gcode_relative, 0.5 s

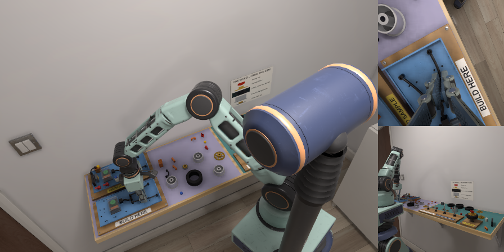R 471 278 41, -1 -1 -100, -84 54 0, 3. Base. Camera -161 465 1005, 57 -43 -70, -68 -72 -11

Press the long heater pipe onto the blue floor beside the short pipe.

G91 G1 X0.0 Y-0.1 Z4.5 A0.0 B0.0 C0.0 S18.8
